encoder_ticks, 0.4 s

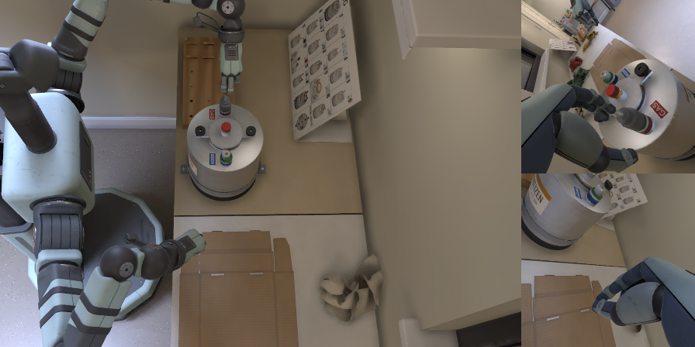R joints 159 78 68 133 78 -26 -60, 360 -265 1047, 0 0 -100, 83 56 0, 0, tips 13 37 104, 14 46 105, 5 37 57, -8 35 50. L joints 148 28 20 82 -16 -71 -74, 500 168 1087, 0 -4 -100, 6 100 -4, 47, tips 13 -9 104, 20 -69 105, 6 -69 105, -8 -34 55. Torso joints 653. Base. Camera 372 -599 2264, 14 38 -91, 99 -14 9
3858,2938,2816,3560,2936,1754,1365,0,13,37,104,14,46,105,5,37,57,-8,35,50,3735,2367,2280,2978,1861,1237,1208,47,13,-9,104,20,-69,105,6,-69,105,-8,-34,55,653,0,0,2048

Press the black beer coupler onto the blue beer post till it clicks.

3858,2938,2816,3561,2936,1754,1365,0,13,39,103,14,44,104,5,37,57,-8,35,50,3713,2404,2148,3002,1844,1297,1127,48,12,-9,104,20,-69,105,6,-70,105,-9,-33,55,653,0,0,2048
